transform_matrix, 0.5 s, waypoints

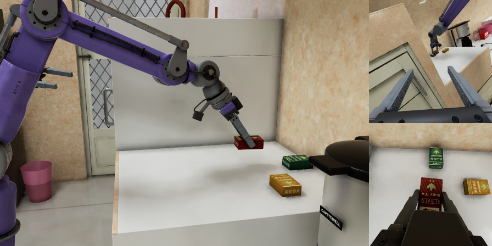R 486 -566 86, 37 -43 -82, -76 -65 0, 49. L 307 51 243, 30 -95 -11, -91 -25 -34, 80. Camera -371 -925 370, 80 55 -25, 56 -83 0
right matrix: 0.536 -0.760 0.368 0.486 -0.627 -0.650 -0.429 -0.566 0.565 0.000 -0.825 0.086; gripper: 0.049
left matrix: -0.297 -0.905 0.304 0.307 -0.200 -0.252 -0.947 0.051 0.934 -0.342 -0.106 0.243; gripper: 0.080

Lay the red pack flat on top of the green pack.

right matrix: 0.569 -0.724 0.391 0.548 -0.595 -0.690 -0.412 -0.662 0.568 0.002 -0.823 0.080; gripper: 0.048
left matrix: -0.297 -0.905 0.303 0.307 -0.199 -0.252 -0.947 0.051 0.934 -0.342 -0.106 0.243
